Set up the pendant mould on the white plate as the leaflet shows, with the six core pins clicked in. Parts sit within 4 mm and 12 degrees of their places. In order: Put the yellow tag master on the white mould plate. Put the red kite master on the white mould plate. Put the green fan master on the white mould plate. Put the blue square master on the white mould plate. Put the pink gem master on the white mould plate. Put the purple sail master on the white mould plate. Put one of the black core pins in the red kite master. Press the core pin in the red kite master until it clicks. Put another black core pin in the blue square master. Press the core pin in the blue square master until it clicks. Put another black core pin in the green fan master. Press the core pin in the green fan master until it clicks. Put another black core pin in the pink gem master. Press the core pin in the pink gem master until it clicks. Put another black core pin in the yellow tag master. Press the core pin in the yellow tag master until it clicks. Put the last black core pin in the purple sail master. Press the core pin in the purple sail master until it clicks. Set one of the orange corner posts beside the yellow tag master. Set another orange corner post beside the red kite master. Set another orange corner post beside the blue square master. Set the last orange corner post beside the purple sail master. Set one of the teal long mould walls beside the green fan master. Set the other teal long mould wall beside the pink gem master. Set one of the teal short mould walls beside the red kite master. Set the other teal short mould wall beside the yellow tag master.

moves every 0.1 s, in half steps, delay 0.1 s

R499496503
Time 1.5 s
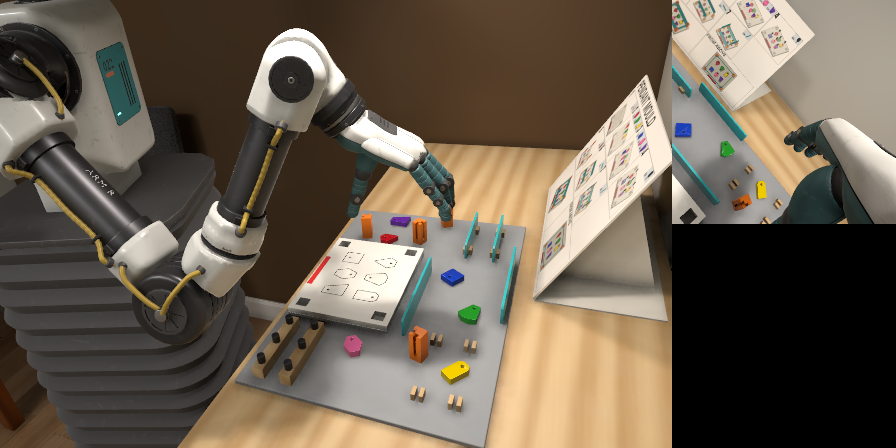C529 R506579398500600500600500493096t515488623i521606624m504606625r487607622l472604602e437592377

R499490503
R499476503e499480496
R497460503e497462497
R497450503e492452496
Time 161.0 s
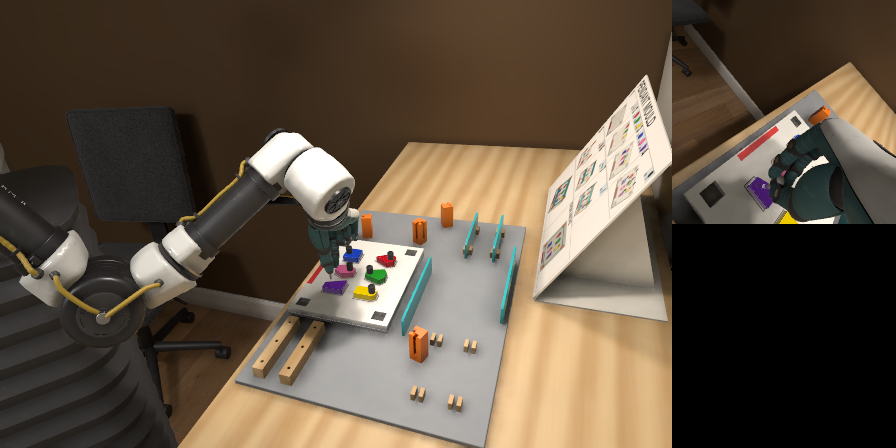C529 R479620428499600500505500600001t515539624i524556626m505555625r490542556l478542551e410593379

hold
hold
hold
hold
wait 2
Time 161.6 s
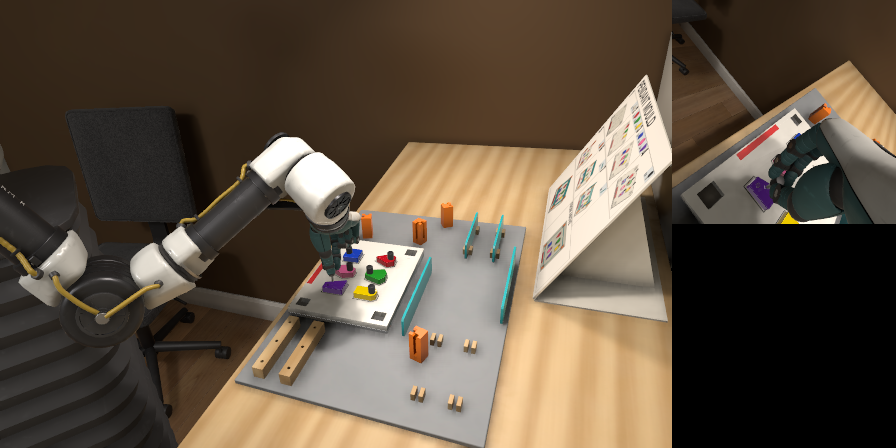C529 R479621429500600500505500600001t515539624i524556626m505555625r490542556l478542551e409593380

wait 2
R491496499503500503500
R486498496506500504500
R486498496508500504500
R489500498506500504500
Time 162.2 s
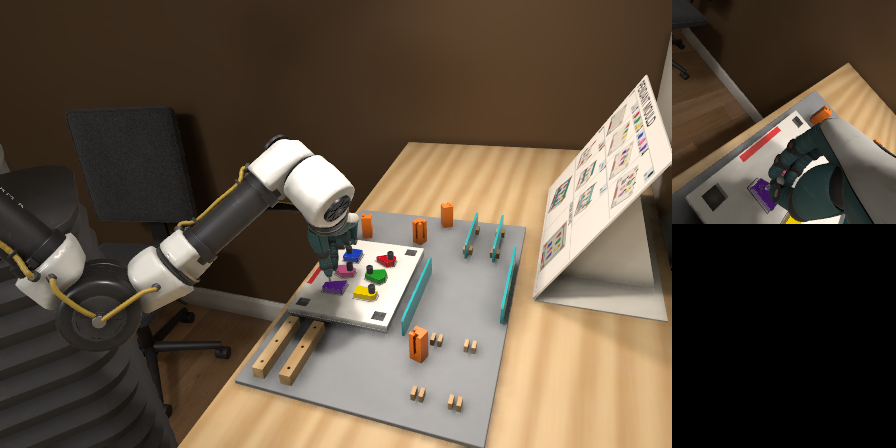C529 R478621428498600503505497600001t515539624i524556626m505555625r490542556l478542551e409593378

R494500500
R496502501
R496504501
R498504501
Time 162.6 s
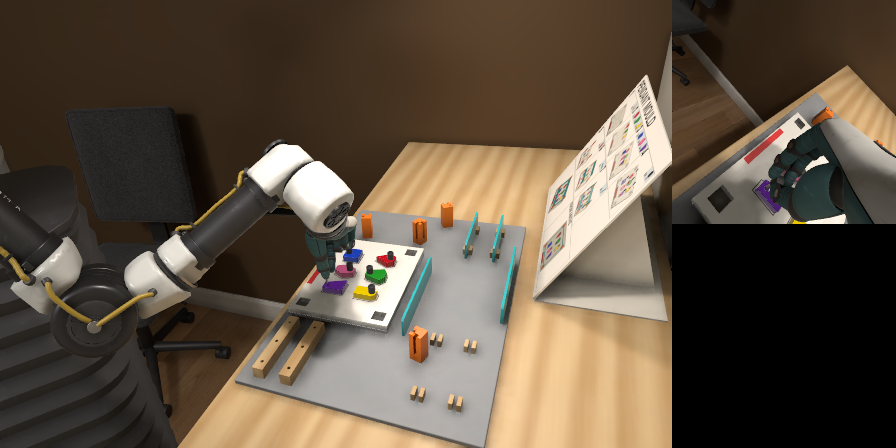C529 R477622428496600505505496600001t515539624i524556626m505555625r490542556l478542551e408594376

R498504501
R498504501
hold
hold
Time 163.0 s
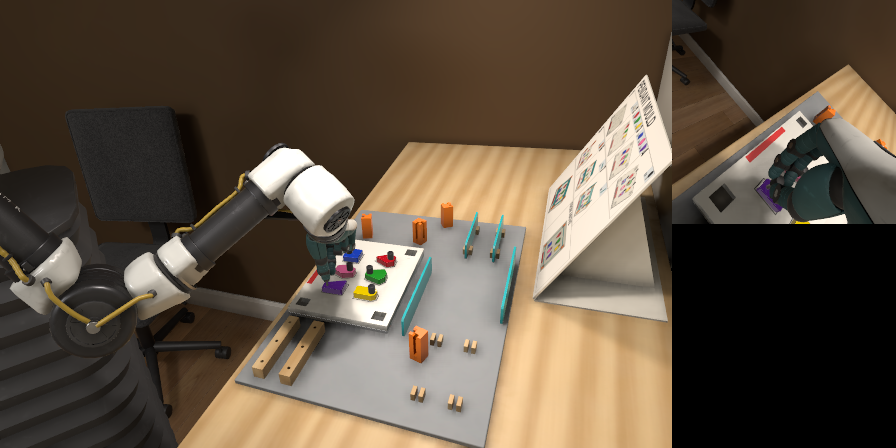C529 R477623428496600505505496600001t515539624i524556626m505555625r490542556l478542551e408594376

hold
R498502501
R498508501t501511496i498492497m501496498r500501500
R496514501
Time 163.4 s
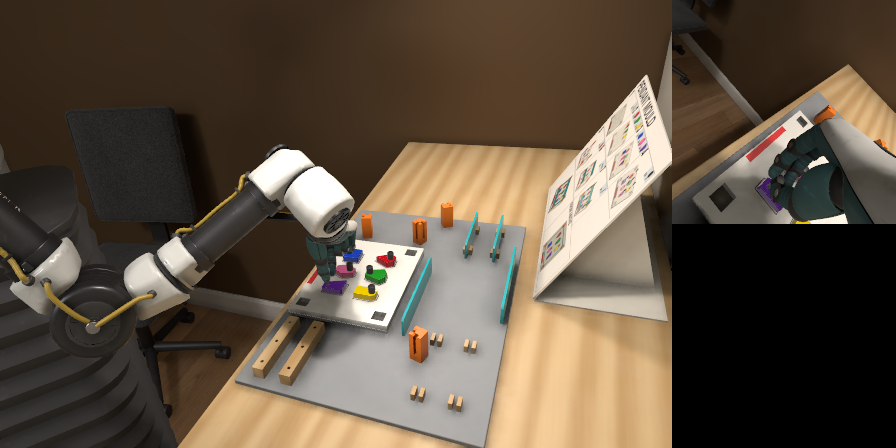C529 R477624428496600505505495600000t515540624i524556626m505554625r490542556l478542551e408594376

R496518501500500500500t501512496m500495498
R496516499
hold
R496500499
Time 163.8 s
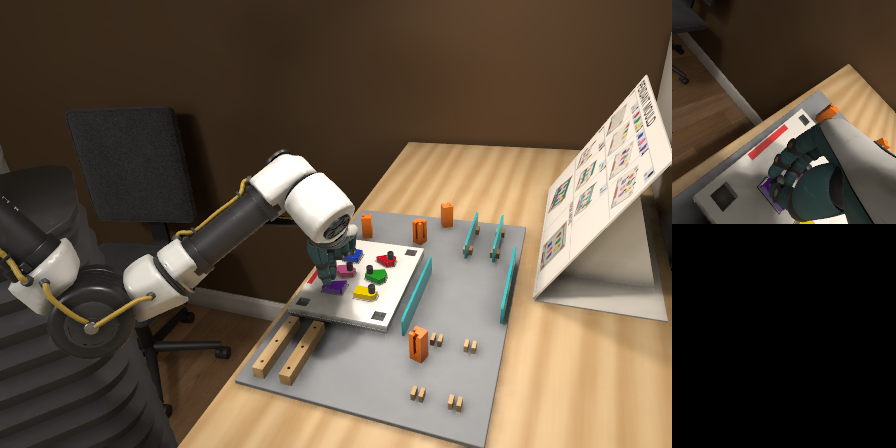C529 R477626428497600505505495600000t515540624i524556626m505554624r490543556l478542551e407594376

R496494501
R498494501
hold
Rt500511496m501496498
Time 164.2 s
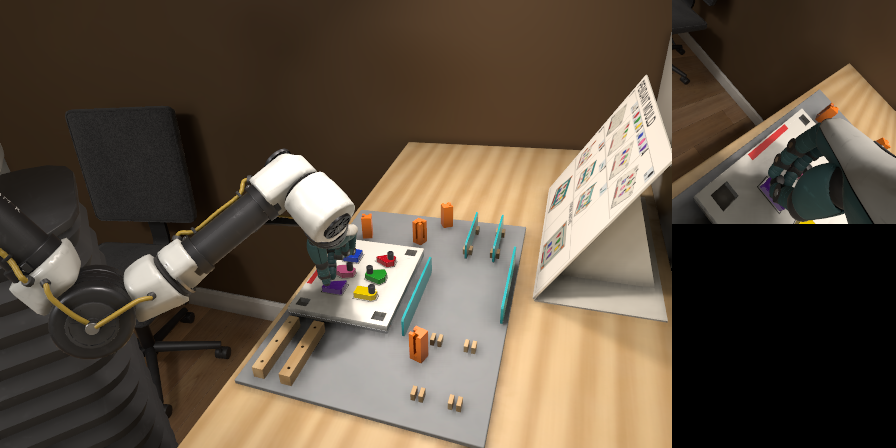C529 R477625428496600505505495600001t515540624i524556626m505554625r490543556l478542551e407594376

hold
hold
Rt500506498i499496499m500498499
Rt499500500i500499500m499500500
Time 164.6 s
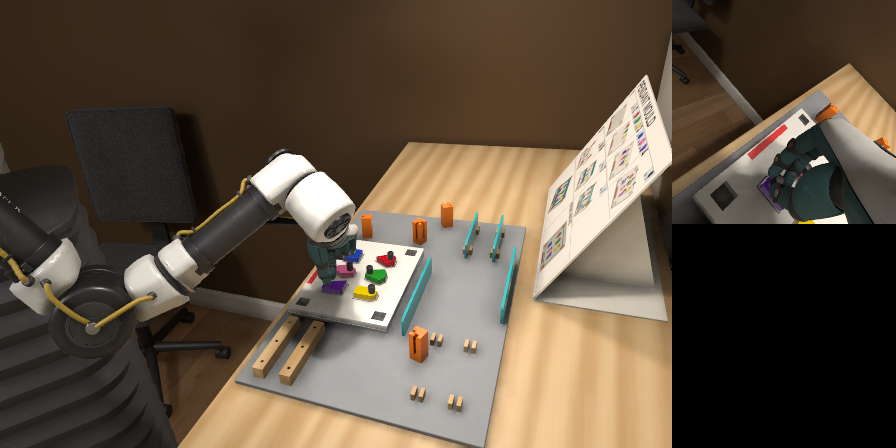C529 R477625428496600505505495600001t515540624i525556626m506554625r490543556l478542551e408594376

Rt500498500i500502500m499502500
Rt500496500i499504500m500504500
Rt500492500i500508499m500509500r500499502l500499501
Rt500492500i499507499m501510500r500500504l501498505
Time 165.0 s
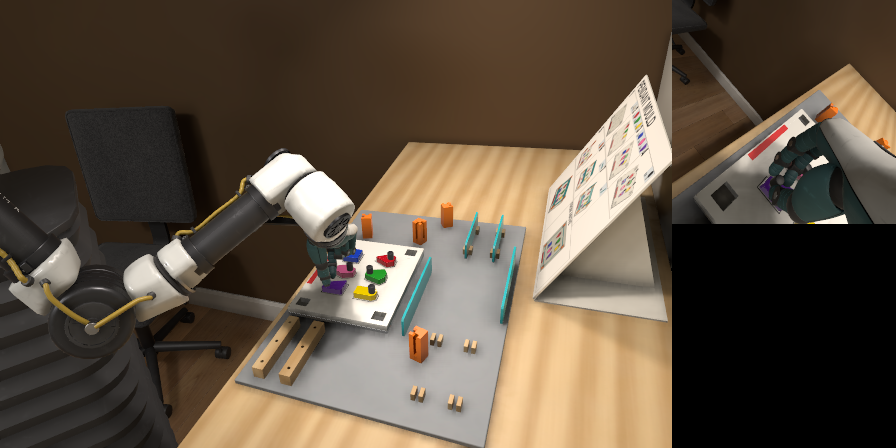C529 R477625428496600505505495600007t515536624i524560626m505558625r490543556l478542551e408594376

Ri499504499m501506500r500499504l500499504
Ri499500500m501501500r500497504l501498504
Rr500498504l500499504
Rr500499505l501499504
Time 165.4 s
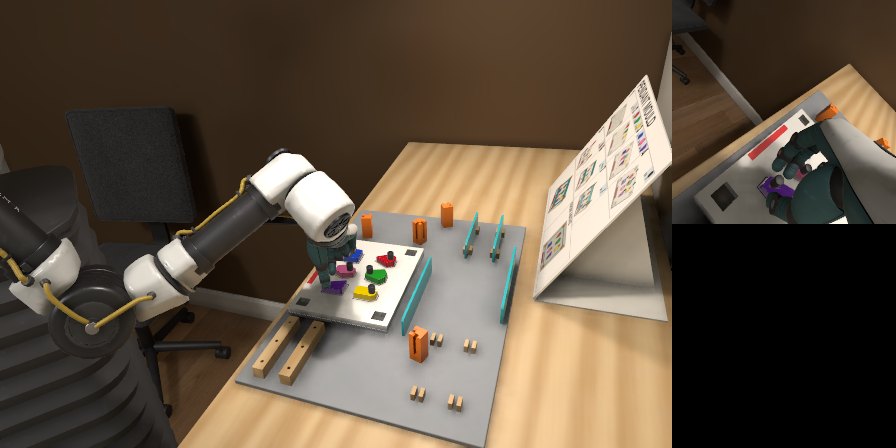C529 R477625428496600505505495600020t515530624i524565625m506565625r490540561l479539556e408594376

hold
hold
R496484501r500500501l500500501
R496472501
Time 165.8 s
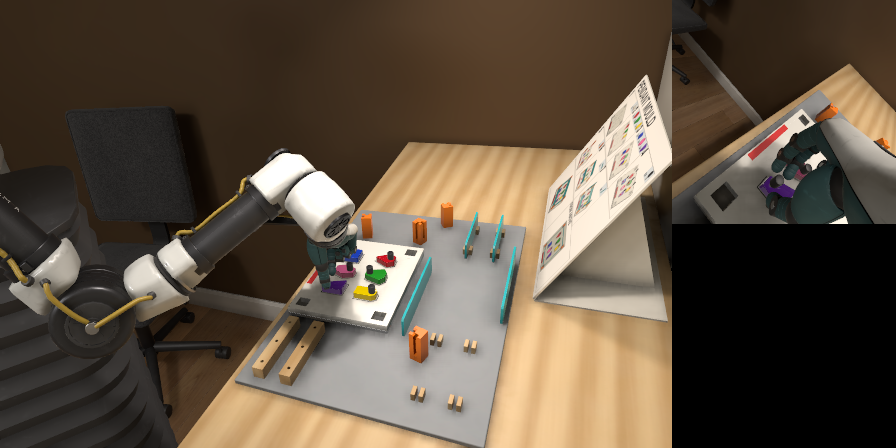C529 R477625428496600505505495600020t515529624i523564625m506564625r490540566l479539559e408594376

R497470505499500498500
R498480511497500499500
R499490522494500496500
R497494528492500494500
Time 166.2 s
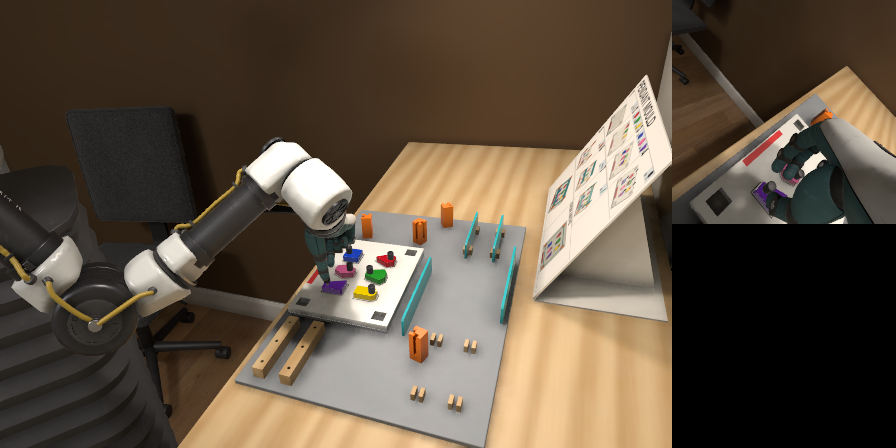C529 R477621429497600504505496600020t515529624i523564625m506564625r490540566l479539560e408594377

R496500527
R497504516495500497500
R498508507
R498510501
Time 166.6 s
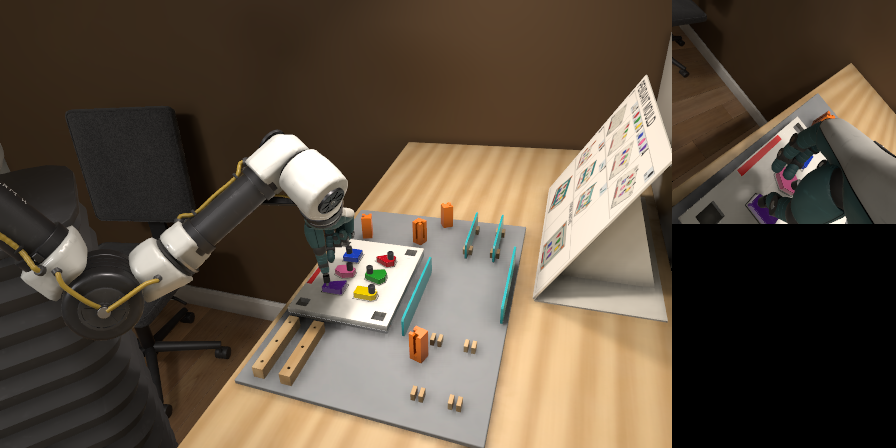C529 R477622433500600500505500600020t515529624i523564625m506564625r490540566l479539560e407594384

R498514501
R497516499
R496524501
R496530501
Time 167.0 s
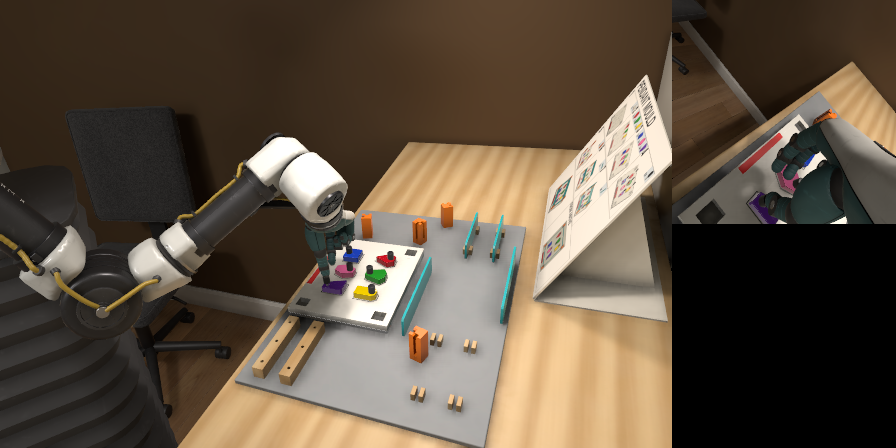C529 R477623433501600499505501600020t516529624i523564625m506564625r490540566l479539560e407594385

hold
Rt499501501
hold
hold
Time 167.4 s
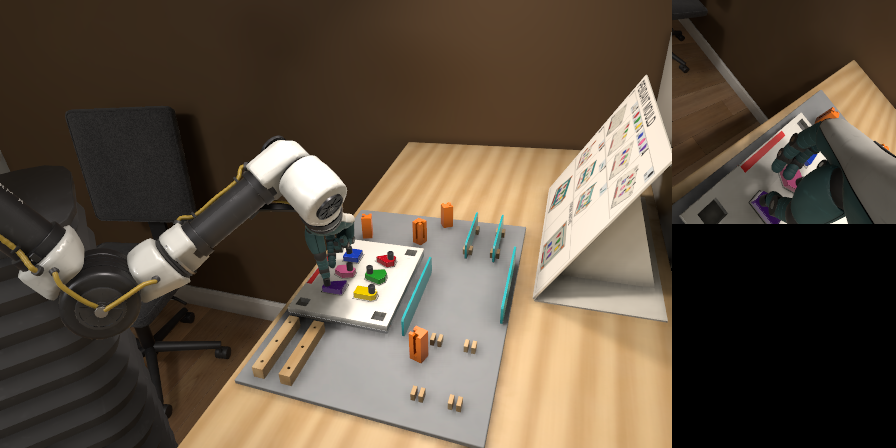C529 R477624433501600499505501600019t515530624i523564625m506564625r490540566l479539560e406594385

R496520501
R496512501
R496498501
R499482503503500501500
R499464503
R498460501
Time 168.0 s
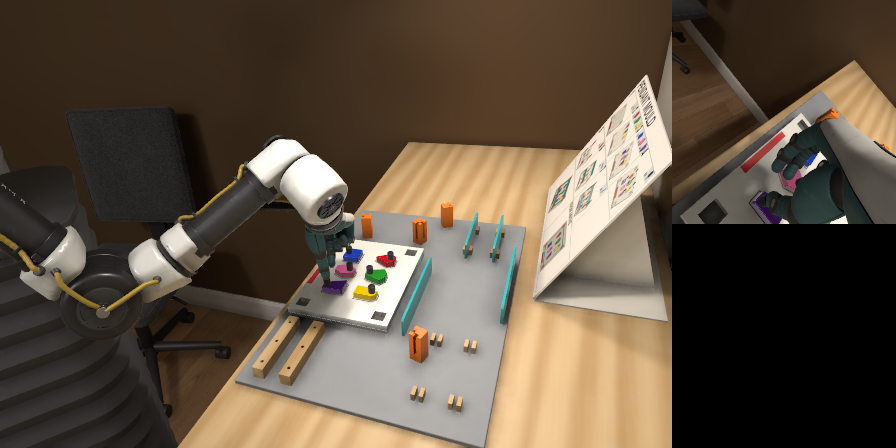C529 R477623433500600499505501600019t515530625i523564625m506564625r490540566l479539560e407594385

R496474501
hold
hold
R498496501
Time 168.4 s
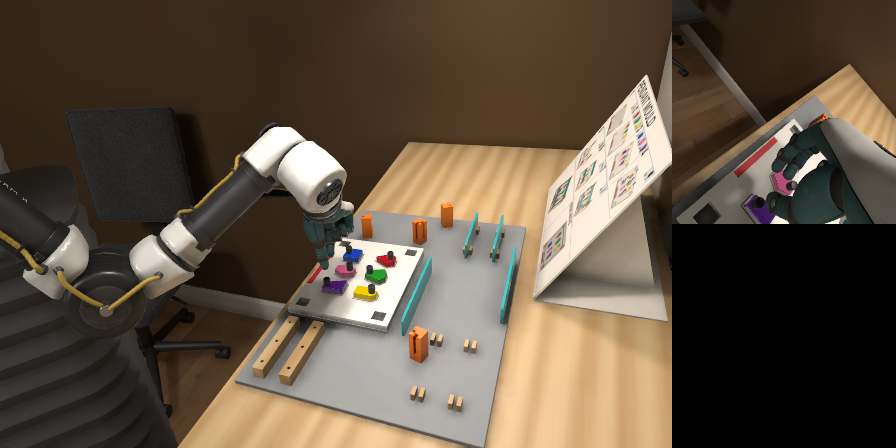C529 R477619433500600500505500600019t515530625i523564625m506564625r490540566l479539560e408594385

hold
Rt500495501i500506502m500496498
Rt500483502i498520503m499485486
Rt500469501i495532501m499478467
Rt501465498i496534497m500483460
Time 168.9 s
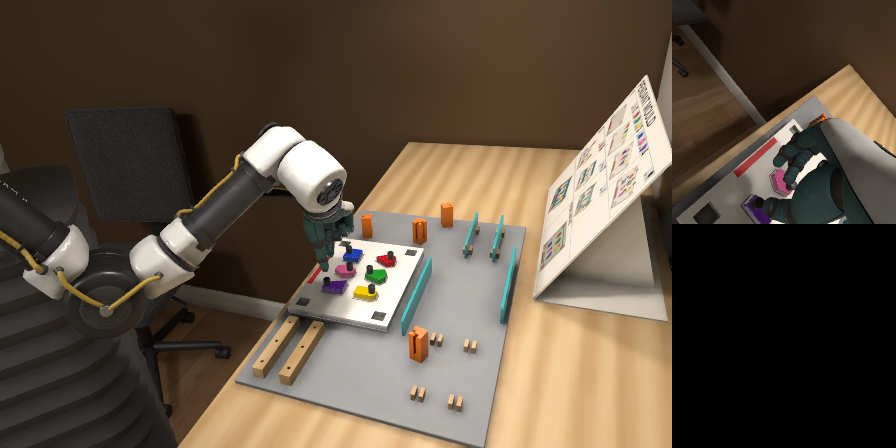C529 R477618433500600500505500600031t514520627i523577628m506553616r490540566l479539560e408594385

Rt501474496i494522495m501497468
Rm501501482
hold
Rm500500497
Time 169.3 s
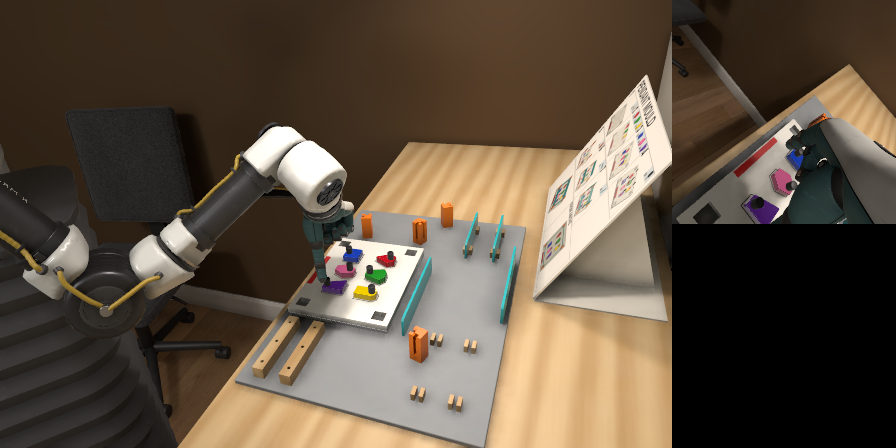C529 R477618433500600500505500600069t515489623i516602625m506544577r490540566l479539560e408594385

hold
Rm500500499
R501498510t500511501i499492500
R511498534500502500500i499488500
R524496566500504500500t500514501i500488500
